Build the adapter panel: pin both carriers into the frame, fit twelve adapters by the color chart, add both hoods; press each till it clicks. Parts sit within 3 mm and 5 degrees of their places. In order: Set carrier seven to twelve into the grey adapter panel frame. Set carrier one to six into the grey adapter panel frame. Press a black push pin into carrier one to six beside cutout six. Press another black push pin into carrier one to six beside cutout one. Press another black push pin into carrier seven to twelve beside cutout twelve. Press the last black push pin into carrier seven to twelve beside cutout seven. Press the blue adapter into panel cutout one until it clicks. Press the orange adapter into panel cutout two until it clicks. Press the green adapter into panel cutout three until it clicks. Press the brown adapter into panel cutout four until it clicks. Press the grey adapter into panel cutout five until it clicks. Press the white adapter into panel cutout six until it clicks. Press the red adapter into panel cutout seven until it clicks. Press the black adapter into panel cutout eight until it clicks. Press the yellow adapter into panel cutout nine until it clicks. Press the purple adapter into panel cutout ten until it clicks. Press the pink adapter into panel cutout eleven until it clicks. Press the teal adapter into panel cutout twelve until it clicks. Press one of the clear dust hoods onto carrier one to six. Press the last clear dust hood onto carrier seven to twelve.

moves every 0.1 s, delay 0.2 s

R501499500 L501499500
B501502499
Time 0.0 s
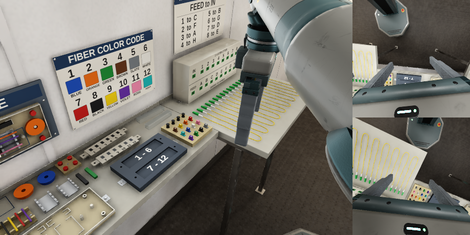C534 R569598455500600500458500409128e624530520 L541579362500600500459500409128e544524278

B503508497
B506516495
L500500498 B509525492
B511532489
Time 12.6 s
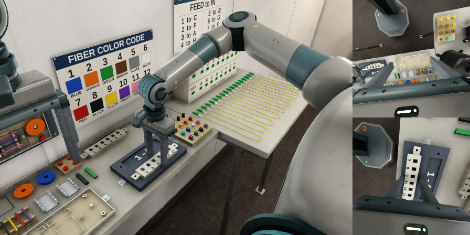C534 R484647406500600500423500563055e552551449 L444579320500600500435500424128e423524239

R445498529501498501500
R444499529501498502500e464511480
R444499529e462511477
R445499529502498502500
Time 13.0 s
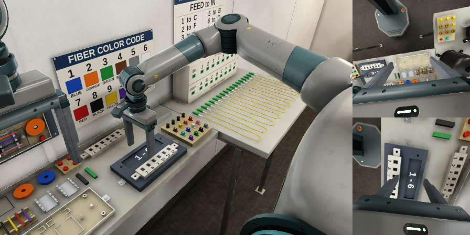C534 R468645415500600500422500562089e544553445 L444579320500600500435500424128e423524239

R445499529
R449501527
R462508520501499502500
R478513513
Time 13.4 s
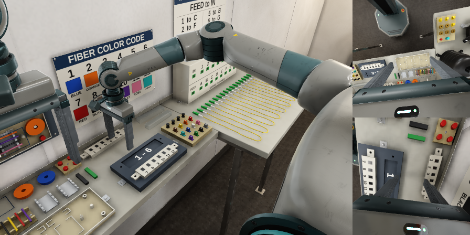C534 R448645424499600501420499561089e531556436 L444579320500600500435500424128e423524239

R491511506
R498505503
hold
hold
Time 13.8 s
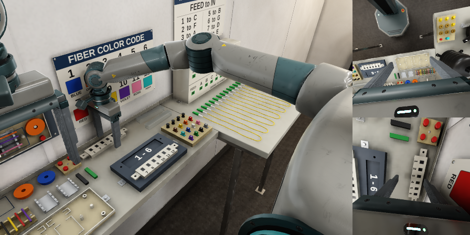C534 R437648430498600501420497560089e523562429 L444579320500600500435500424128e423524239

hold
hold
hold
R503499500
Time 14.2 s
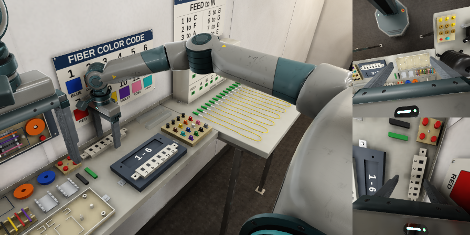C534 R437649430497600502420497560089e523562429 L444579320500600500435500424128e423524239

R503498500
hold
hold
hold
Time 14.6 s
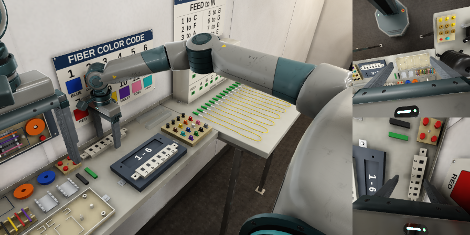C534 R437649430497600502420497560089e523562430 L444579320500600500435500424128e423524239

R501504500
R501510500
R501513500
R502511500
R503506499499500499500
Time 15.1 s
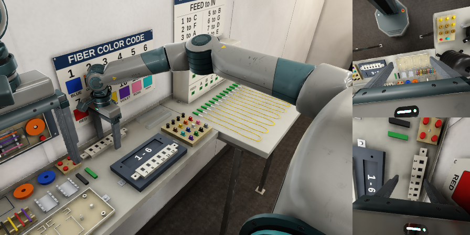C534 R437651430497600502420497560089e523564429 L444579320500600500435500424128e423524239

R505502497498500498500
R505499497498500497500
hold
hold
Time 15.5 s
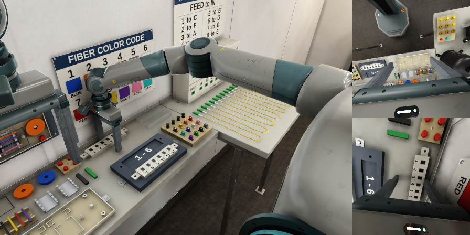C534 R438653430499600500420499560089e522565429 L444579320500600500435500424128e423524239

R502499500500500500460
R502499500500500501460
R502499500500500501460
R502499500500500500460
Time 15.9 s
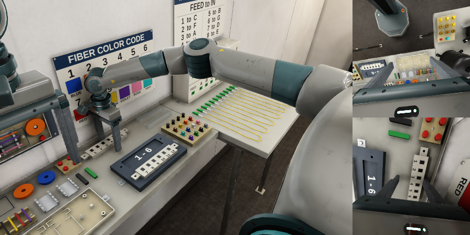C534 R438653429500600500420500560068e521565428 L444579320500600500435500424128e423524239

R502499500500500500490
R501499499500500500490
R502497499500500500490
R502487500
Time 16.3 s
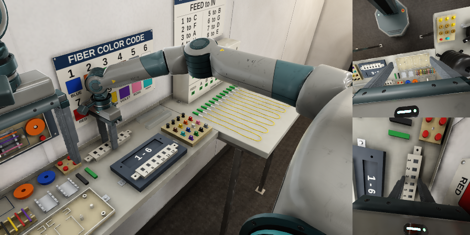C534 R438653429500600500420500560044e522565429 L444579320500600500435500424128e423524239

R504475499
R517470494500501500500
R533473487
R550483482500502500500
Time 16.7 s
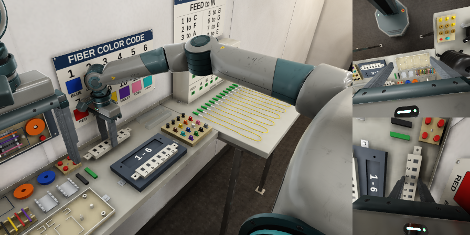C534 R439648429500600500420500560044e522564429 L444579320500600500435500424128e423524239

R559491478499502500500e544481532
R564497476499503500500e543484529
R563500476e541487525
R551504480499502499500
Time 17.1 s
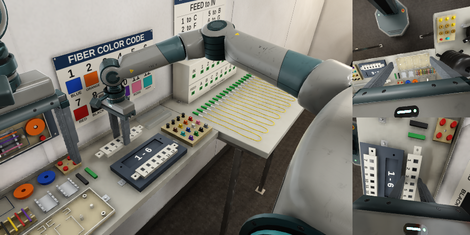C534 R454643423499600501421499562044e534555439 L444579320500600500435500424128e423524239

R536508486
R520508492
hold
hold
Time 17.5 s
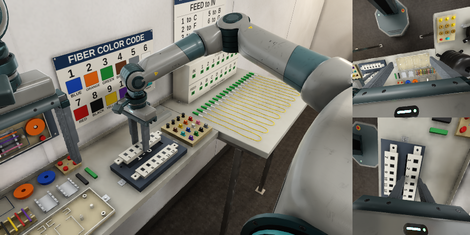C534 R471645417500600500423500563044e547552447 L444579320500600500435500424128e423524239

hold
hold
R502502500
R502506500500501500500
R502509500
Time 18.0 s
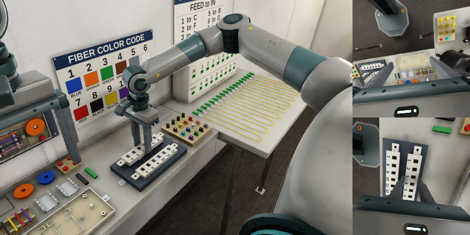C534 R472646417500600500423500563044e547552447 L444579320500600500435500424128e423524239

R501508500
R501507500
R501505500
hold
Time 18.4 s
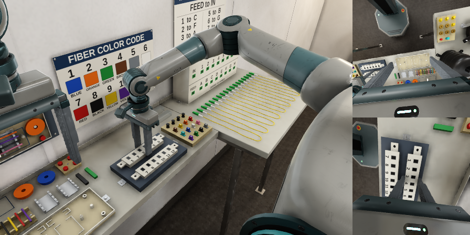C534 R472648417500600500423500564044e547554447 L444579320500600500435500424128e423524239

hold
hold
hold
R502501500500500500511
hold
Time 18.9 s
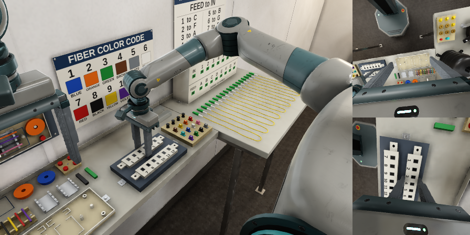C534 R472650417500600500423500564044e547555447 L444579320500600500435500424128e423524239

hold
hold
R501497499
R501493499
R502487501
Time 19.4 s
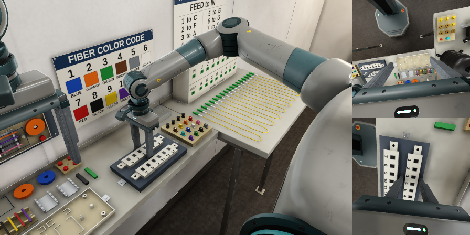C534 R472650417500600500423500564055e547555447 L444579320500600500435500424128e423524239

R507480512
R514476524500500500473
R523480539
R529489550e538497516
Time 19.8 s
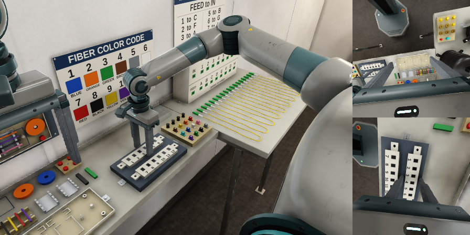C534 R472647418500600500423500564055e548553447 L444579320500600500435500424128e423524239

R533497556e541500516
R533499558e539502514
R533499557e537502512
R531500555
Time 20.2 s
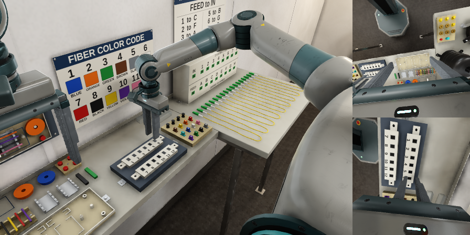C534 R482642435500600500423500564028e564551454 L444579320500600500435500424128e423524239

R526504544
R518508530
R510507515501499500500
R504504506
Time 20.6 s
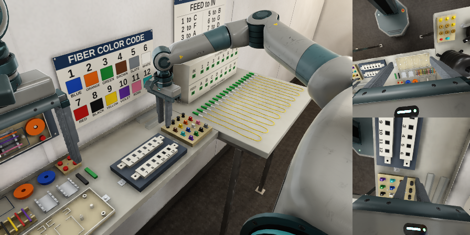C534 R491642452500600499423500564028e573552457 L444579320500600500435500424128e423524239

hold
hold
hold
hold
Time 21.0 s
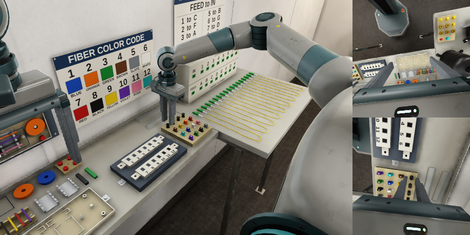C534 R493645456500600500423500563028e575553457 L444579320500600500435500424128e423524239

hold
hold
R500499499
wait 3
R501506499
R501513499
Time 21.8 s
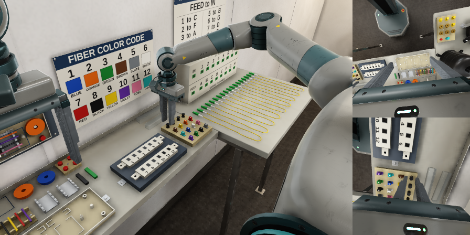C534 R493645456500600500423500563028e575553457 L444579320500600500435500424128e423524239

R501516499
R501514499
R501508499
R501504499
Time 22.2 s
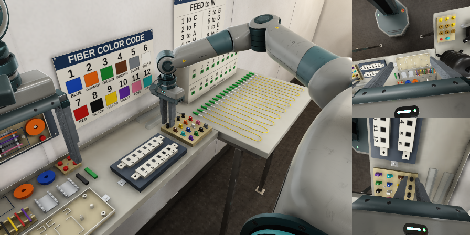C534 R493648456500600500423500563028e574555457 L444579320500600500435500424128e423524239

hold
R501499499500500500473
hold
hold
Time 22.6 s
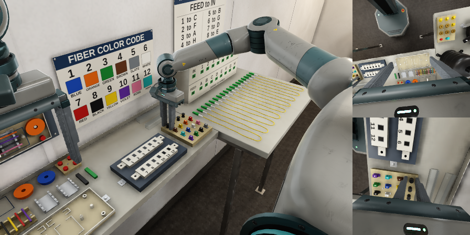C534 R493650456500600500423500563028e574557457 L444579320500600500435500424128e423524239

hold
R501497500
R501489500
R500480498
R496473487
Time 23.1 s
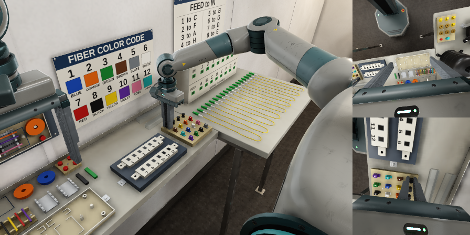C534 R493650456500600500423500563014e574556457 L444579320500600500435500424128e423524239

R492472474
R487479459e482486494
R485490451e477491493
R486501457e476496493
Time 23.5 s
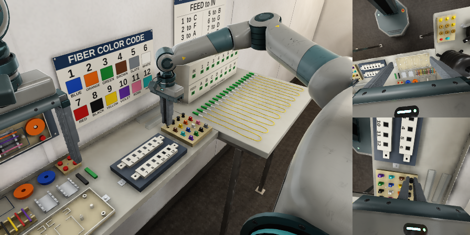C534 R491643452500600500423500563014e574553457 L444579320500600500435500424128e423524239

R490508469
R496508484
hold
R501500498
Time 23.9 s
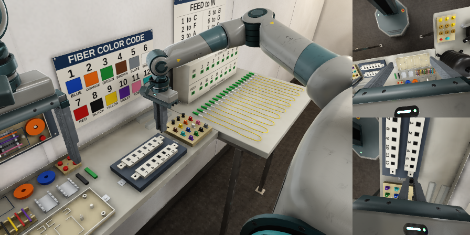C534 R486642438500600501423500563014e567550455 L444579320500600500435500424128e423524239

hold
hold
R501502500
R501506500
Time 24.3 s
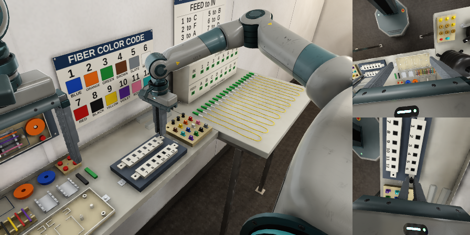C534 R486643436500600500423500563014e566551454 L444579320500600500435500424128e423524239

R501512500
R501516500
R501520500
R502521500
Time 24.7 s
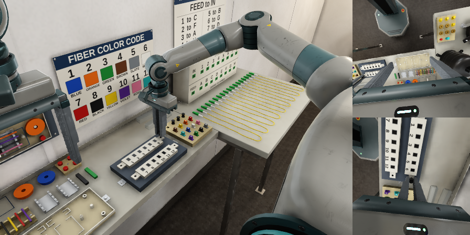C534 R486646436500600500423500563014e565553454 L444579320500600500435500424128e423524239

R501517500
R502517499
R502511500
R502504500
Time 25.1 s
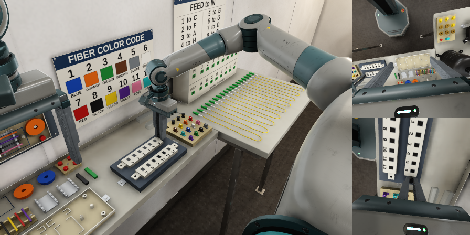C534 R486648436499600501423499563014e565554454 L445579319500600500435500424128e423524239

R502500499
R502498499
R502497499
hold
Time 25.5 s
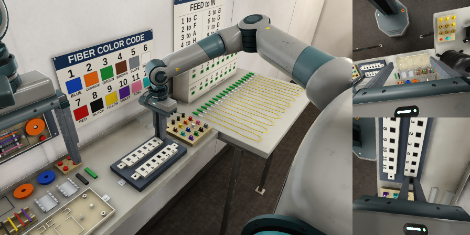C534 R486648436500600500423500563014e565554454 L444580320500600500435500424128e423524239

hold
hold
R501499499
hold
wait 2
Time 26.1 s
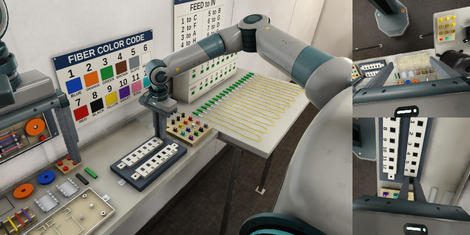C534 R486648436500600500423500563014e565554455 L444579320500600500435500424128e423524239

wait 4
R501499500500500500513
hold
hold
hold
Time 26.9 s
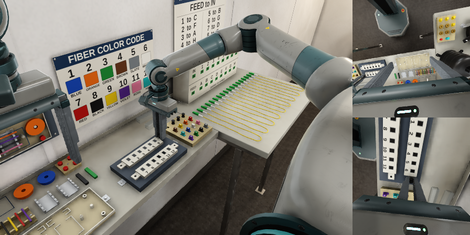C534 R486648436500600500423500563023e565554455 L444579320500600500435500424128e423524239

hold
R501493499
R502483499
R506476507
R511477520
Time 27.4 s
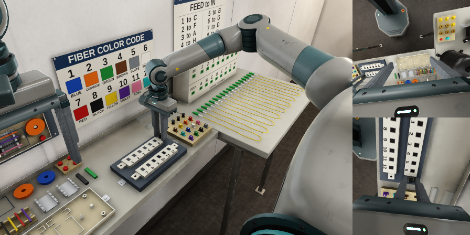C534 R486647436500600500423500563027e565554455 L444579320500600500435500424128e423524239

R518485535
R523492546
R525497550
R525500551e523503505
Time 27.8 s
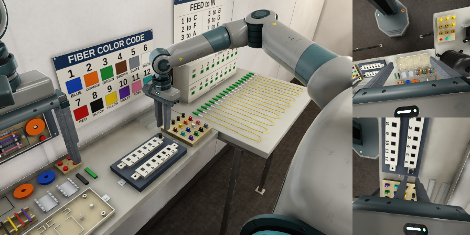C534 R490641444500600500423500563027e570551456 L444579320500600500435500424128e423524239

R520505541
R513511527
R507513512500500500500
R503509504
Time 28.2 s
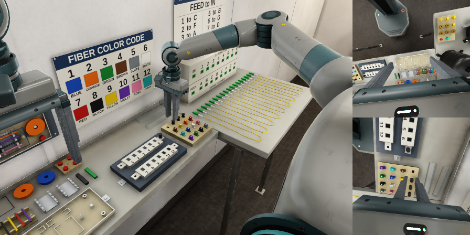C534 R497641460500600500423500563027e579552458 L444579320500600500435500424128e423524239

hold
hold
hold
R501506499
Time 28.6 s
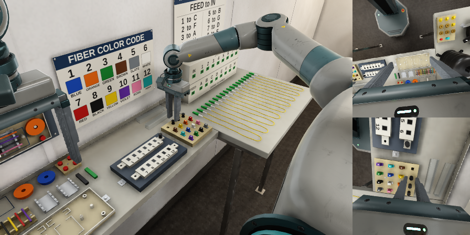C534 R498645462500600500423500563027e580554458 L444579320500600500435500424128e423524239

R500513499
R501517499
R500514499
R501508499
hold
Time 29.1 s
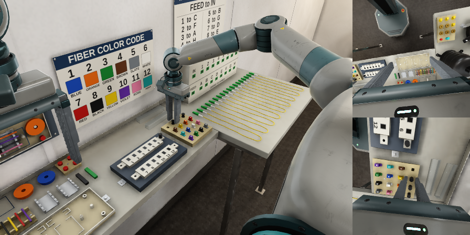C534 R498648462500600500423500563027e580556458 L444579320500600500435500424128e423524239

R501500499
R501499499500500500473
hold
hold
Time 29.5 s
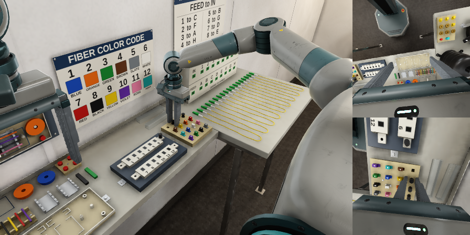C534 R498650462500600500423500563027e580557458 L444579320500600500435500424128e423524239

hold
R500498500
R500490500
R499480498
R493472488
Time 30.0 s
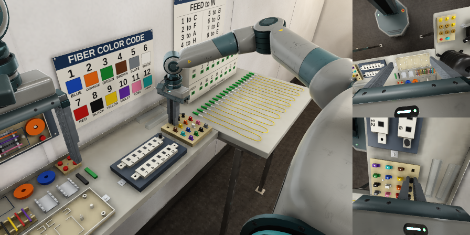C534 R498650462500600500423500563014e579557458 L444579320500600500435500424128e423524239

R486471476
R476479462
R469489453e463491491
R465496448
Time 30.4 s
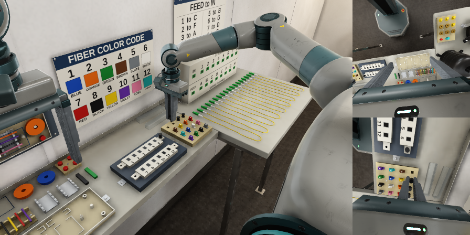C534 R494641456500600500423500563014e577553457 L444579320500600500435500424128e423524239

R464498446
R465499446
R465499445
R465499446e454499481
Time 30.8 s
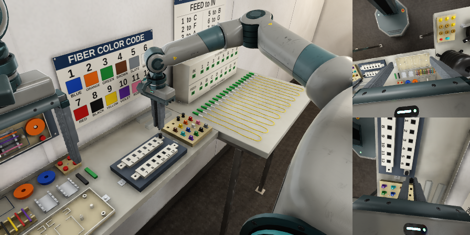C534 R481640438501600500423500563014e562551453 L444579320500600500435500424128e423524239

R465499446e452500478
R464499446e454498476
R464499446
R465499447
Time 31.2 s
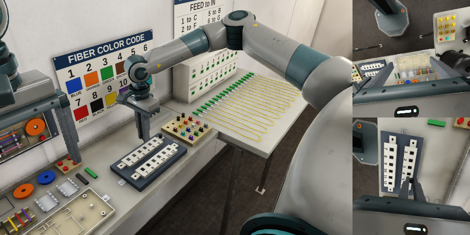C534 R471640422501600500423500563014e551550448 L444579320500600500435500424128e423524239

R467500450
R474504460
R483508472
R492507486
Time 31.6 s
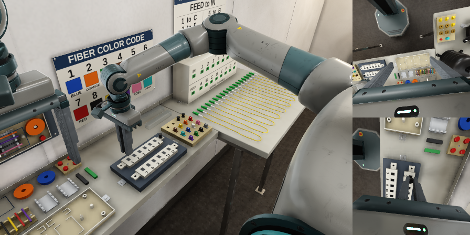C534 R458640404501600500423501563014e535550439 L444579320500600500435500424128e423524239

R498504494
hold
hold
hold
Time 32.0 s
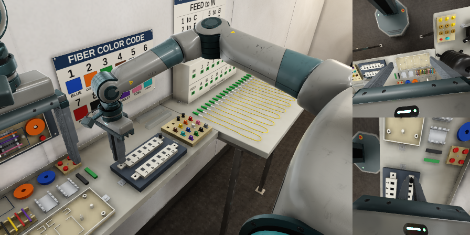C534 R455643398500600500423500563014e529552434 L444579320500600500435500424128e423524239

hold
hold
R502499501
hold
hold
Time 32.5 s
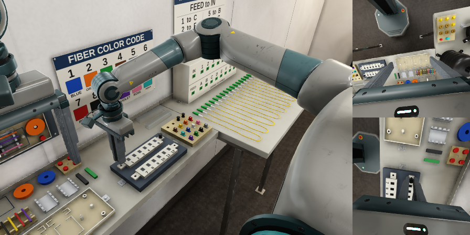C534 R455643398500600500423500563014e529552434 L444579320500600500435500424128e423524239

hold
hold
R502502501
R502506501
R502512501
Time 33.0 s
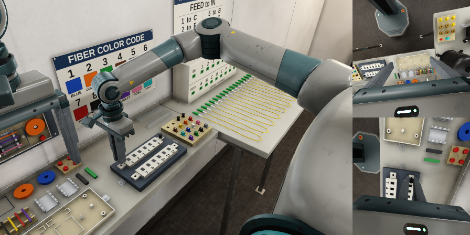C534 R455643398500600500423500563014e529552434 L444579320500600500435500424128e423524239

R501516500
R501520500
R501520500
R502517500
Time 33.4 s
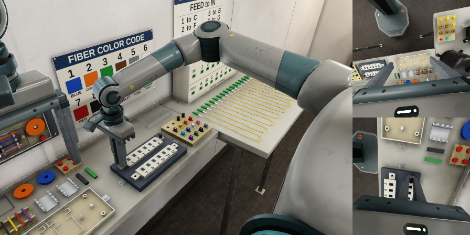C534 R455648399500600500423500563014e528556434 L444579320500600500435500424128e423524239

R502517500
R502511500
R502504500
R502500500
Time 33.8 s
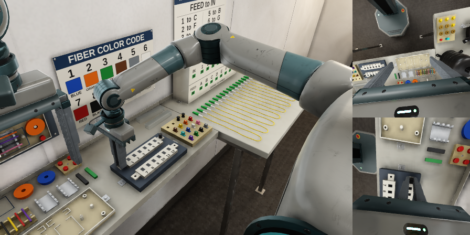C534 R455649399499600500423499563014e528556434 L445579320500600500435500424128e423524239

R502497500
hold
hold
hold
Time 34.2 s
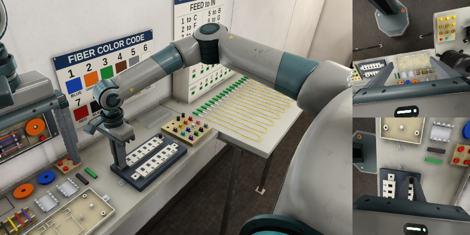C534 R455649399500600500423501563014e528556434 L444580320500600500435500424128e423524239

R502496500
hold
R502499500
hold
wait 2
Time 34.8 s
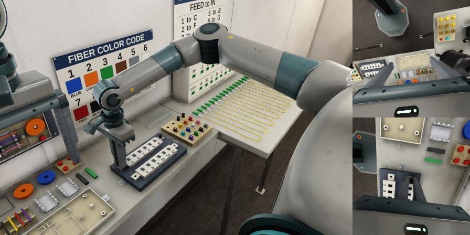C534 R455649399500600500423500563014e529556434 L444579320500600500435500424128e423524239

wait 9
R502499500500500500513
hold
hold
R501499500
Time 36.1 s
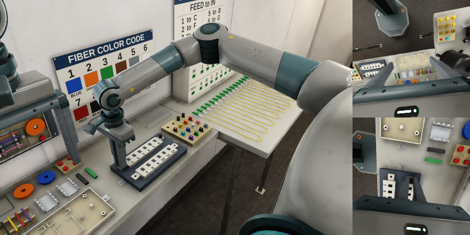C534 R455649399500600500423500563019e529556434 L444579320500600500435500424128e423524239

R501494500
R501484500
R506477507
R516477521
R528483537
